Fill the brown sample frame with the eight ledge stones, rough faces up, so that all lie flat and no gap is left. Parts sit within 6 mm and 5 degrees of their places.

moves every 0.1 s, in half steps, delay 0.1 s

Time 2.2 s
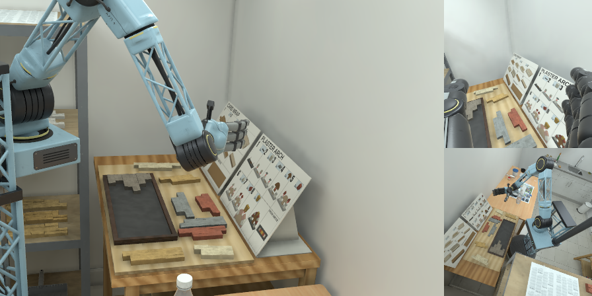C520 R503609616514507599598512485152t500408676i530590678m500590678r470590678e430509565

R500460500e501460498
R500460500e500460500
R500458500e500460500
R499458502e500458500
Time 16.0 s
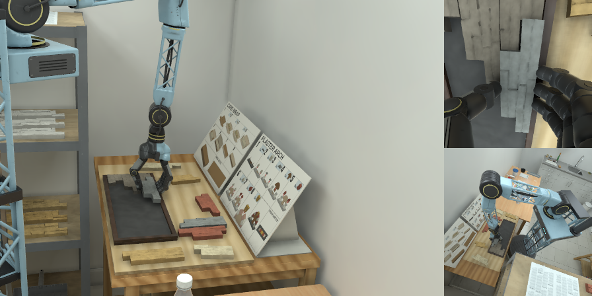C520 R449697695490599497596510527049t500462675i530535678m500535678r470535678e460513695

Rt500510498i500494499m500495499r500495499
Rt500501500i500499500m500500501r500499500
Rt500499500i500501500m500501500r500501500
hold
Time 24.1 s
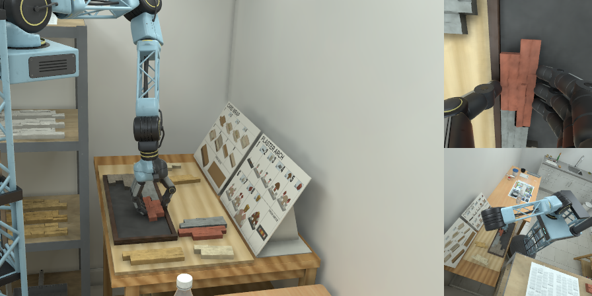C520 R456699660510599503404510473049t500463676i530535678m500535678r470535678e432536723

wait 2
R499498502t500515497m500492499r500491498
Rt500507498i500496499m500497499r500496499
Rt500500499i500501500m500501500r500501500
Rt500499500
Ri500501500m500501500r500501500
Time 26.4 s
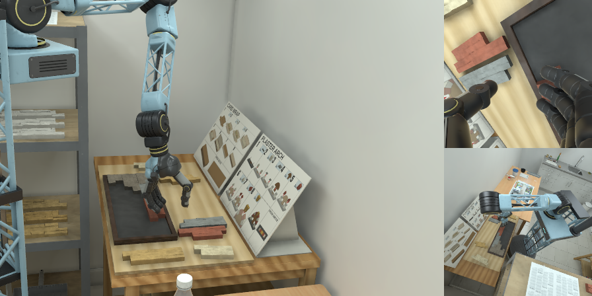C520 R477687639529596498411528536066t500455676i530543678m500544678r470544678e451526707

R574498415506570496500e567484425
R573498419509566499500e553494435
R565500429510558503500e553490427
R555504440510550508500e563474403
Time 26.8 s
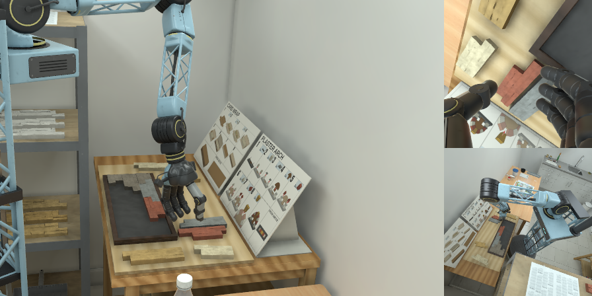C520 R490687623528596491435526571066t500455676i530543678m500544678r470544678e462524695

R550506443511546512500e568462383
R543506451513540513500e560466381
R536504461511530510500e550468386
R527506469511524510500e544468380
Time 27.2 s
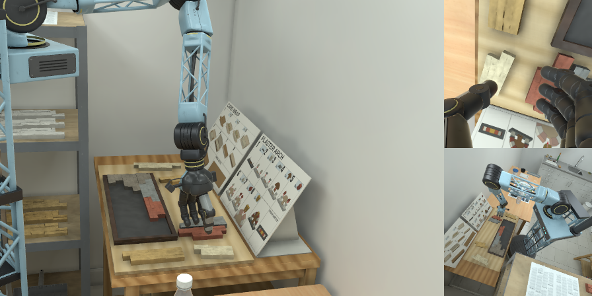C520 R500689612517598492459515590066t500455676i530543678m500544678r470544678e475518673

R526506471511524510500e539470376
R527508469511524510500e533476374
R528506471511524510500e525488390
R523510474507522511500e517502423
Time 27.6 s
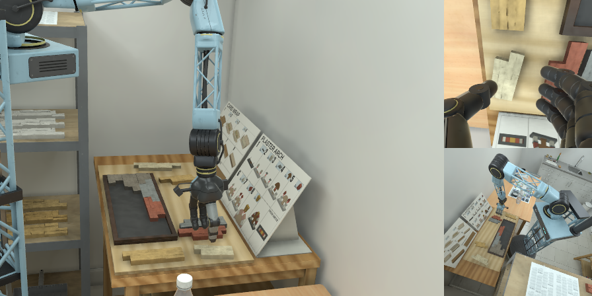C520 R506690606509599497474506596066t500455676i530543678m500544678r470544678e483513648

R521514475505520510500e509522471
R520518477503518509500e504540514
R519514481503516509500e500542532
Re499526521
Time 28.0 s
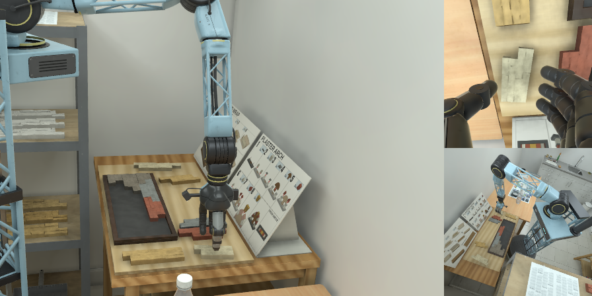C520 R511693601502600499488501599066t500455676i530543678m500544678r470544678e485517640

hold
R498500499500500500500
hold
hold
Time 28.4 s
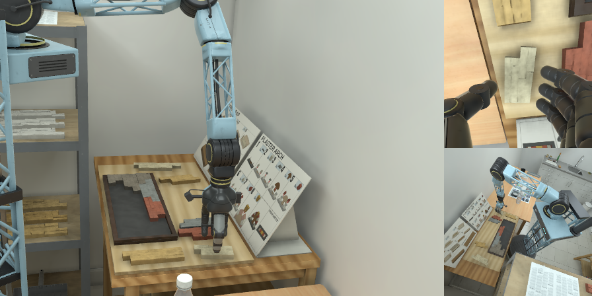C520 R511694600500600500491500600066t500455676i530543678m500544678r470544678e485520643

R500520500
R500538500t500502500i500498500m500498500r500498500
R499544502t500505500i500495500m500495500r500495500
R501538503m500492500r500492500
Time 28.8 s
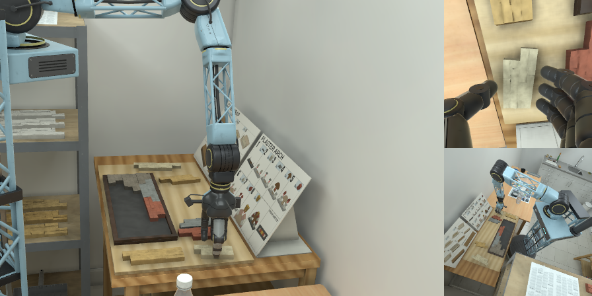C520 R511699600500600500490500600064t500455676i530542678m500543678r470543678e485524643

R500522500t500505500i500495500m500495500r500495500
Rt500505500i500495500m500495500r500495500
Rt500505500i500495500m500495500r500496500
Ri500498500m500498500r500498500
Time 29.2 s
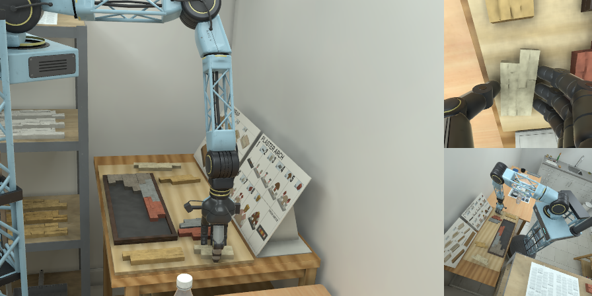C520 R511703600500600500490500600053t500461676i530536678m500536678r470537678e486528642

Rt500514496i500493498m500493498r500492498
Rt500524493i500488497m500488497r500488497
Rt500525492i500488497m500488497r500487497
Rt500524493i500487497m500487497r500486497
R500494500t500522494r500487498
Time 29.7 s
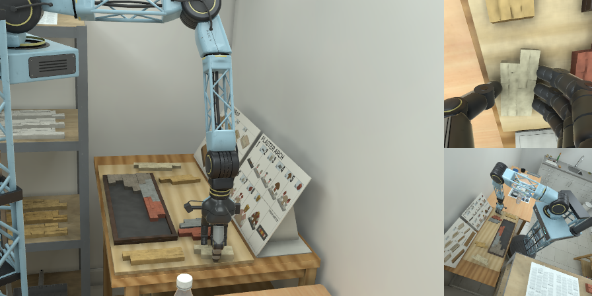C520 R511703600500600500490500600049t500463675i530535678m500535678r470535678e486528642

R500468500500502500500i500488497m500488497
R497444501501504498500t500521495i500488498m500488498
R489448507500508494500
R484468511501512490500t500520495i500489498m500489498r500488498e499444464
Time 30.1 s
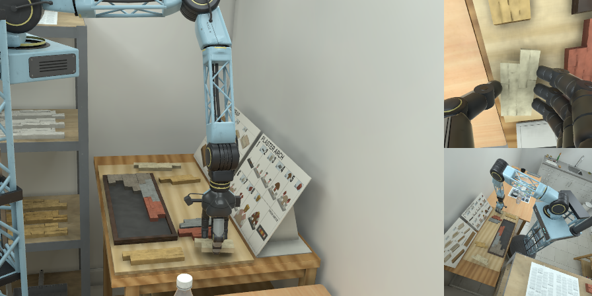C520 R511694601503600500493500600049t500463676i530535678m500535678r470535678e485520641

R481480513501516490500r500489498e502446437
R479480512503516490500t500519495i500490498m500490498e499458458
R475480513503516490500t500518495r500490497
R475482517501516490500i500491498m500491498
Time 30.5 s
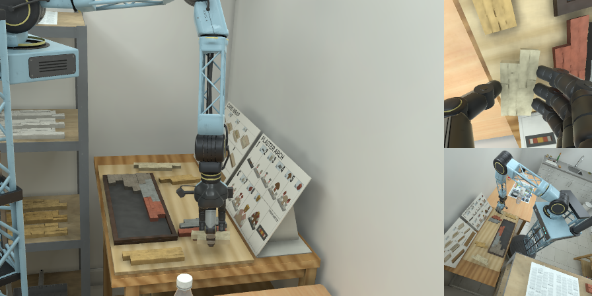C520 R507691603509600501503499600049t500462676i530535678m500535678r470535678e485512634

R473484518504520489500t500517496e485506584
R463484524510530482500e480524607
R451484528516540478500e475538614
R439484537518548478500e476534591
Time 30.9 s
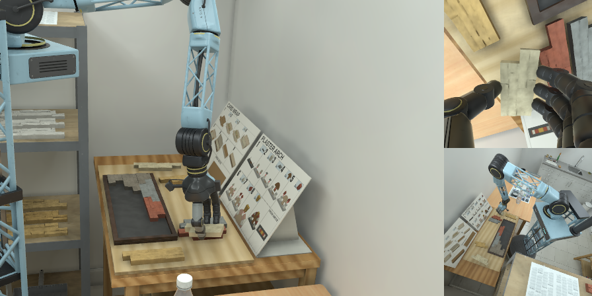C520 R500687607520598503522492597049t500462676i530535678m500535678r470535678e482513649

R428490546521558486500e487512546
R418498551524566497500
R415506554523568507500
R416512559520568517500
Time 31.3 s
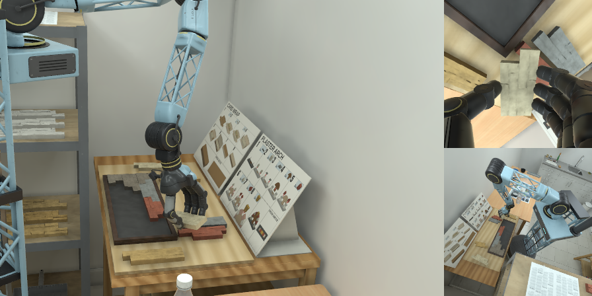C520 R485686617529595507560476577049t500462676i530535678m500535678r470535678e480515660

R419514560513568525500
R428518552508562528500
R439526543502552526500
R458526532502536520500
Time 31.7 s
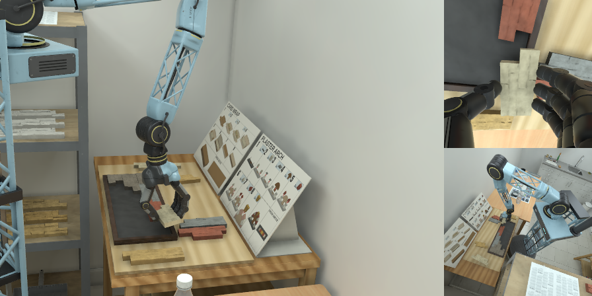C520 R469690628516599504591484538049t500462676i530535678m500535678r470535678e481511655

R480514517
R495504503501504503500
hold
hold
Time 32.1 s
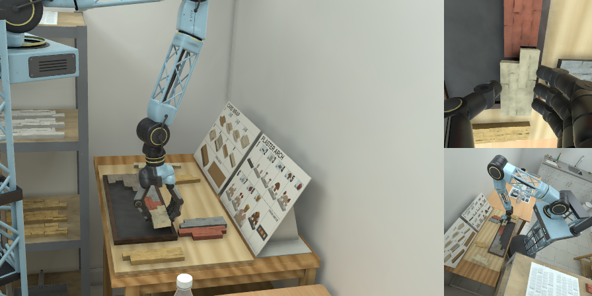C520 R465692631511599503596489527049t500462676i530535678m500535678r470535678e481513653

R504510499
R509522499
R506528500
R502524501
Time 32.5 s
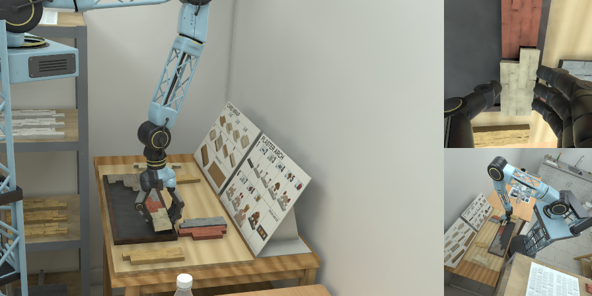C520 R466695631510599503596489527049t500462676i530535678m500535678r470535678e482515652

R499516504
R498508506
R494504504
R492506499
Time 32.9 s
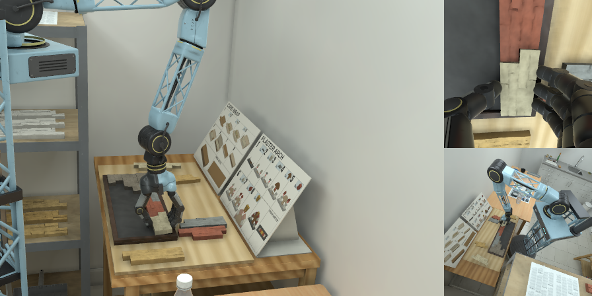C520 R466699632510599503596489527049t500462676i530535678m500535678r470535678e482519653

R492504499
hold
Rt500518495i500490498m500490498r500490498
hold
Rt500514497i500492499m500492499r500493499
Rt500505499i500497499m500497499r500497499
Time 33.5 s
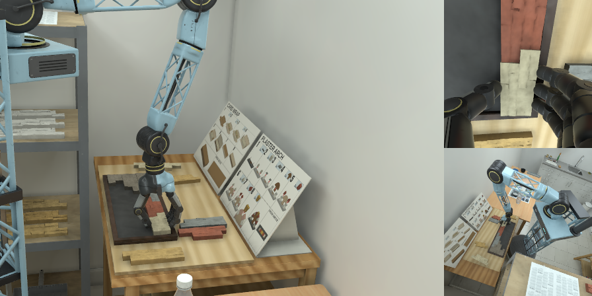C520 R465699632511599503596489527050t500462676i530536678m500535678r470535678e482520653

Rt500499500i500501500m500501500r500501500
R499500502
Rt500499500i500501500m500501500
Rt500499500r500501500
Rt500497500i500503500m500503500r500503500
R508500502t500497500m500503500
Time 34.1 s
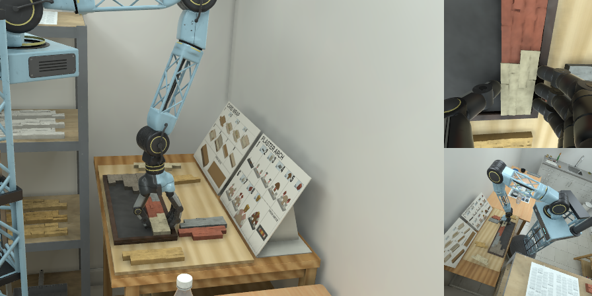C520 R465699632511599503596489527054t500460676i530537678m500537678r470537678e482520653

R516500503t500497500m500502500
Rt500498500
hold
R502500501
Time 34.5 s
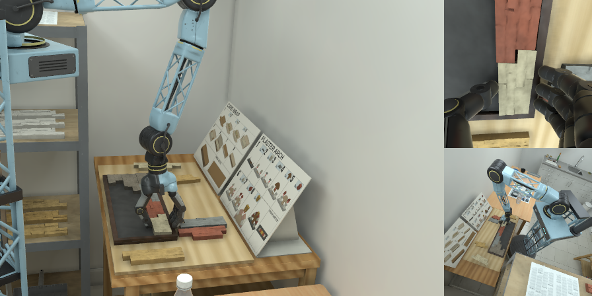C520 R467699632510599503596489527060t500456676i530540678m500539678r470539678e482519653

hold
Rt500501500
hold
R500486506501502498500t500498500i500504500m500504500r500504500
R499460516503506499500t500497500
R492448544506516496500t500497500
R485458577511528493500t500499500
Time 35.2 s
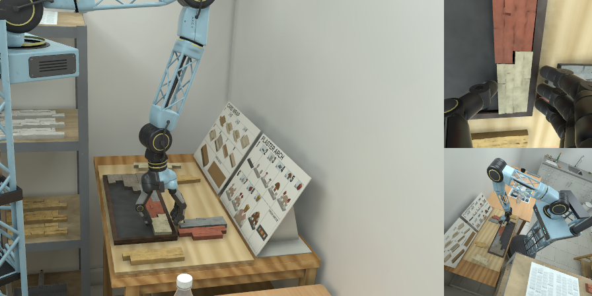C520 R467696634511599504596488525064t500455676i530542678m500542678r470542678e482515653

R480474607513540492500r500501500
R481484622518544491500
R479490628520546492500
R480494626520546496500
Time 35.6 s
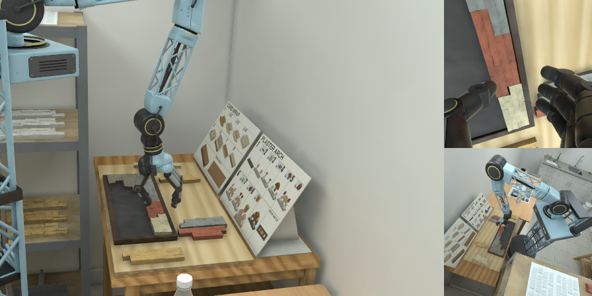C520 R464689654518598509598482499066t500454676i530543678m500543678r470543678e478509661

R479494628520546498500
R481496628516546497500
R481496628513546498500
R479498630512544502500
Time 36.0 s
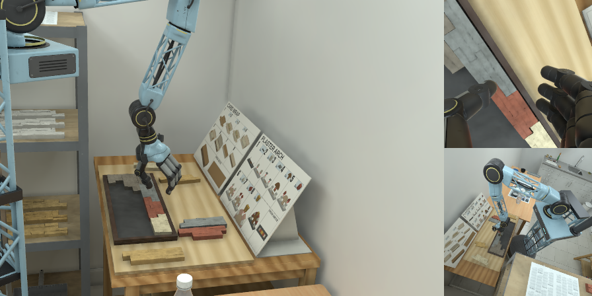C520 R460687681525596514591481463066t500454676i530543678m500543678r470543678e474510671

R480498630511544504500
R481500628509546505500
R480504630508546509500
R482510631504546512500
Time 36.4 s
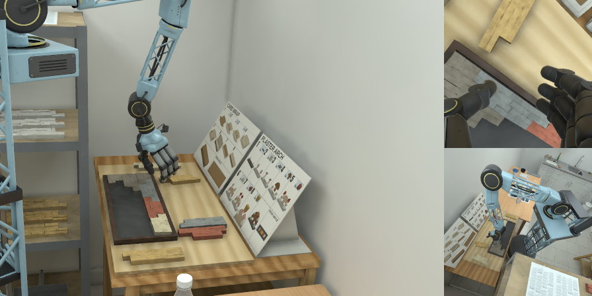C520 R456687708527595512574488434066t500454676i530543678m500543678r470543678e466510685

R487512618503542516500
R487510597503534518500
R491506579503528516500
R492504571503526516500
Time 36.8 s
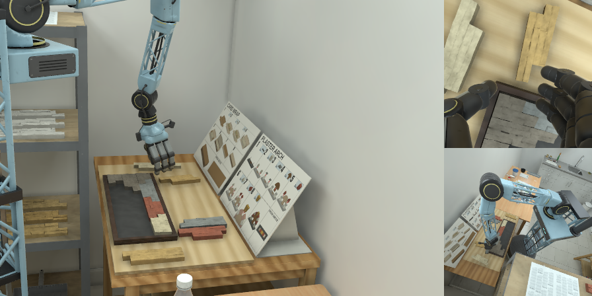C520 R452690733520598508551496414066t500454676i530543678m500543678r470543678e454510701

R493504559502520513500e454500544
R495502549501516511500e478506522
R496502537499514508500e508512496
R496502537498514508500e533524475
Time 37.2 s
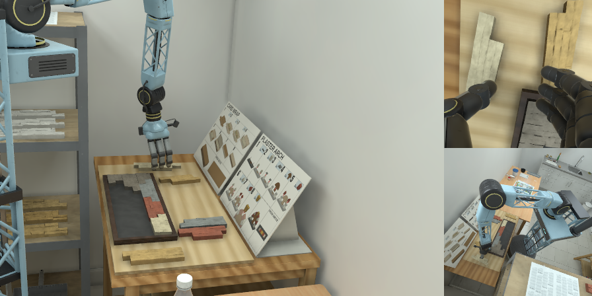C520 R450691746511599506537502407066t500454676i530543678m500543678r470543678e445511710

R496504537498514508500
R496502539499514510500
R495506542497514510500
R493514553494520511500
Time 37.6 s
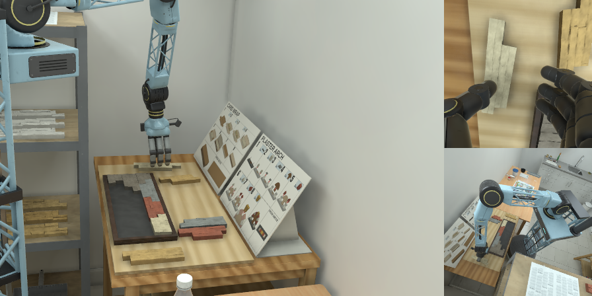C520 R449691754506600504527502404066t500454676i530543678m500543678r470543678e452516704

R493518554494520511500
R495512534
R499504510
hold
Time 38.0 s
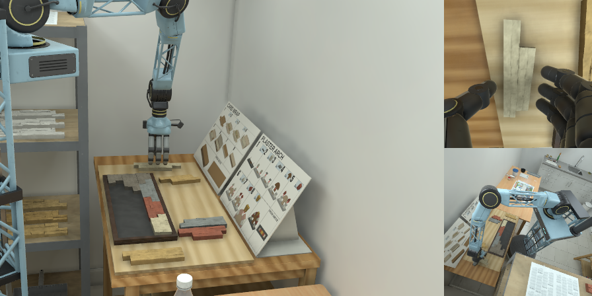C520 R448694763500600499515500401066t500454676i530543678m500543678r470543678e457527701

hold
R498520499
R497538497t500502500i500498500m500498500r500498500
R497544497t500505500i500495500m500495500r500495500
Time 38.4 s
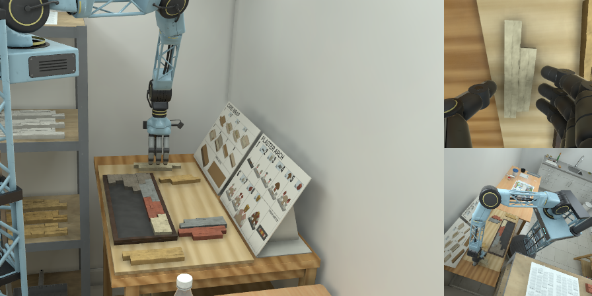C520 R448695763500600500516500401066t500454676i530543678m500543678r470543678e456528701

R500536500t500508500i500492500r500492500
R500522500t500505500i500495500m500495500r500495500
Rt500505500i500495500m500495500r500495500
R500504500t500505500i500496500m500495500r500496500
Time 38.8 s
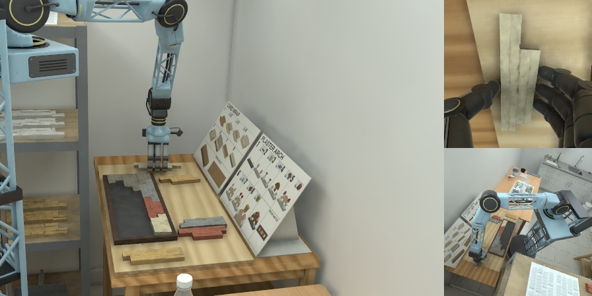C520 R448702763500600500516500401056t500460676i530537678m500538678r470537678e456535702

Ri500498500m500498500r500498500
Rt500514497i500493499m500493499r500493499
Rt500524493i500488497m500488497r500488497
Rt500526492i500486497m500487497r500486497
Rt500524493i500485497m500486497r500485497
R498498499t500522494i500487497m500487497r500486497
R499470497t500521494r500487497
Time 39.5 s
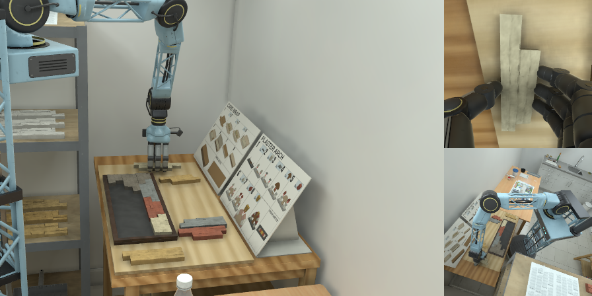C520 R448702763500600500516500401049t500463675i530535678m500535678r470535678e456535703

R500440494503498499500t500520495i500488498m500488498e502436494
R499438483506490496500t500518495i500489498m500490498r500489498e491420503
R495460469506484494500e479430514
R493474462507480492500e470438522
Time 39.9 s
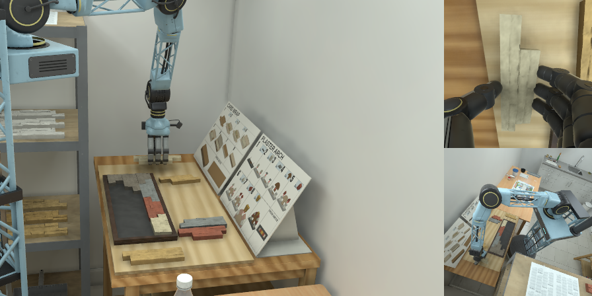C520 R447693760502600503520502402049t500463675i530535678m500535678r470535678e455525703

R496476461507480492500
R496474461507480492500
R495478463505482491500e438448543
R495486471502484492500e460470527
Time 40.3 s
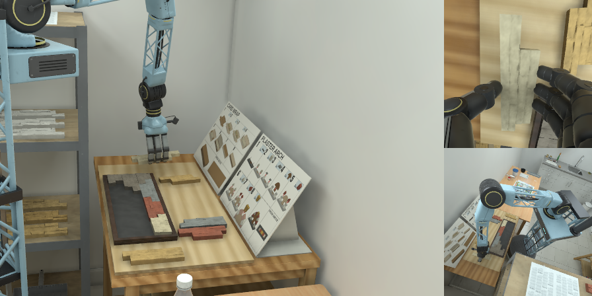C520 R447688753507599509535506406049t500463675i530535678m500535678r470535678e447511708

R494494473502486492500e499488497
R499496472502488492500e530498474
R498492474502488492500e542502463
R495492477502488492500
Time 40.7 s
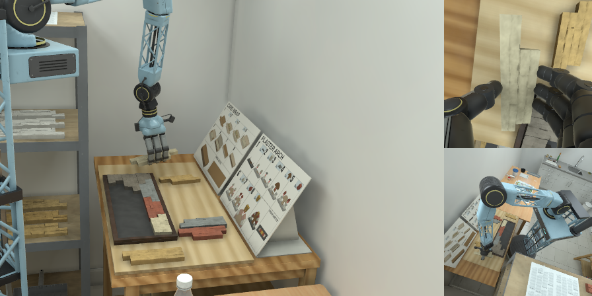C520 R446687747512599512544506410049t500463675i530535678m500535678r470535678e445507709

R495494477502488494500
R497496476502488494500
R497494478502488492500
R495494475502488492500
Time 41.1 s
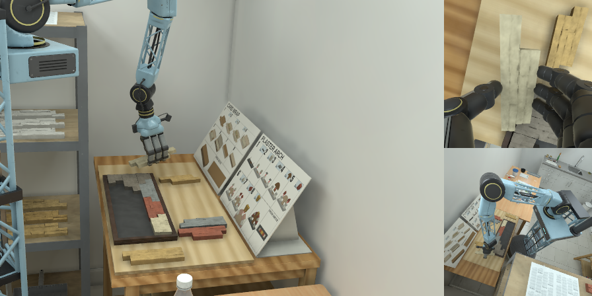C520 R445685742516598515553504415049t500463675i530535678m500535678r470535678e453508701

R495494475502486492500
R493488443498470487500
R488482401492448479500
R483486372487434477500
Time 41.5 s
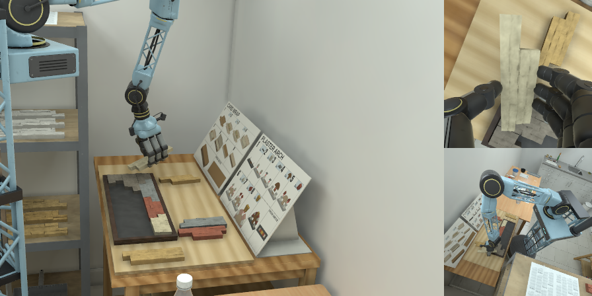C520 R444683733521596517567499425049t500463675i530535678m500535678r470535678e457508697

R483496366481430481500
R485510367475430487500
R484518369470432490500
R486522369468432494500
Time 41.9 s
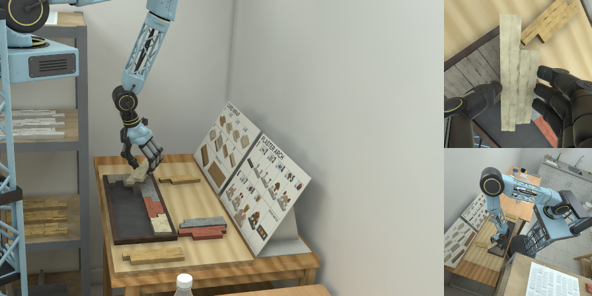C520 R441684705525596515593481469049t500463675i530535678m500535678r470535678e457506696

R486522369469432498500
R489526385474440502500
R491528411480454502500
R494520448487472500500
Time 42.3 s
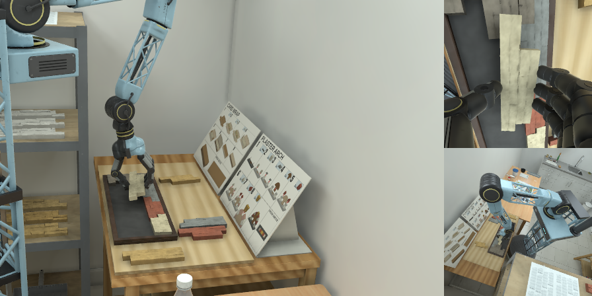C520 R438689680521598508596478518049t500463675i530535678m500535678r470535678e455512700

R496508480
R499500496
R500500500
hold
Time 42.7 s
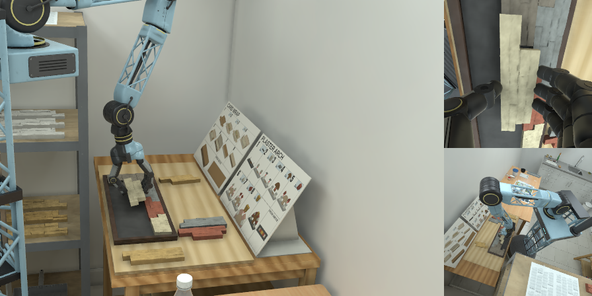C520 R437691675520598506594479527049t500463675i530535678m500535678r470535678e454516702

R498506499
R495516496
R497522495
R501522498
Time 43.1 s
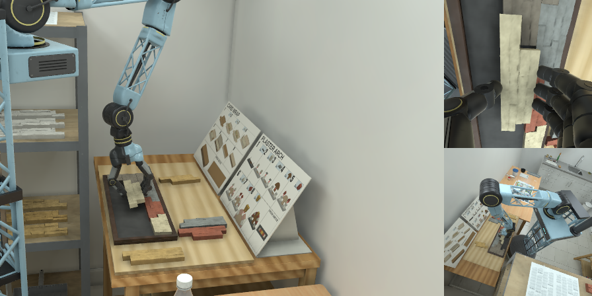C520 R437694675520598505594479527049t500463675i530535678m500535678r470535678e454518703

R500520500
R498520499
R499512504
R498504508
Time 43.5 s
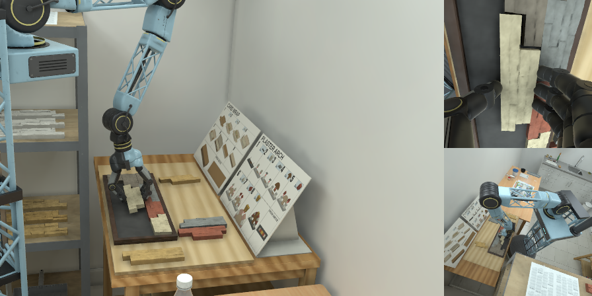C520 R437698675520598505594479527049t500463675i530535678m500535678r470535678e455523703

R498500508
hold
hold
Rt500512498i500493499m500493499r500493499
Rt500503500i500498500m500498500r500498500
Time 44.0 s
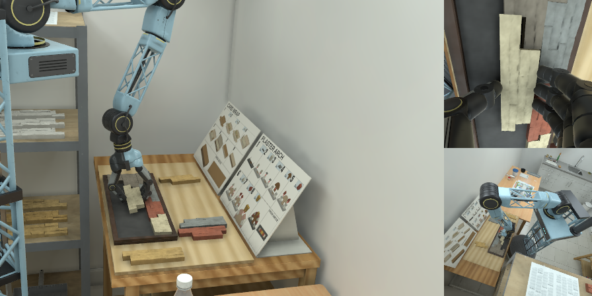C520 R436698675520598505594479527050t500463676i530535678m500535678r470535678e454524704

Rt500499500i500501500m500501500r500501500
hold
Ri500501500m500501500r500501500
R501498503t500499500i500501500m500501500r500501500
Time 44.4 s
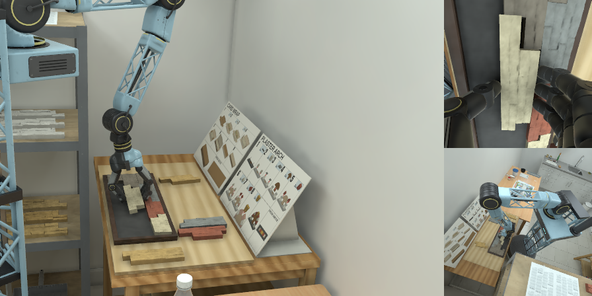C520 R436698676520598505594479527053t500461676i530537678m500537678r470537678e454524704

R511498504t500497500i500503500m500503500r500503500
R520500504
R518500504
hold
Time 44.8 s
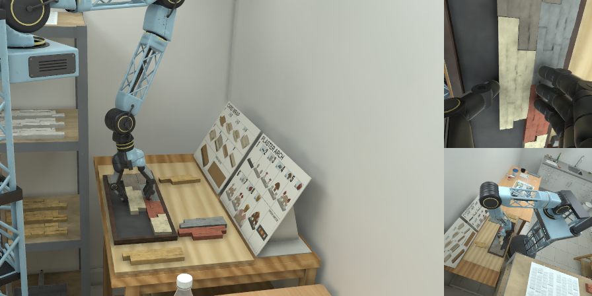C520 R439698676520598505594479527058t500458676i530539678m500539678r470539678e454523703

hold
hold
R504474489503506499500t500498500i500504500m500504500r500504500
R510452470505516497500t500497500e521460469
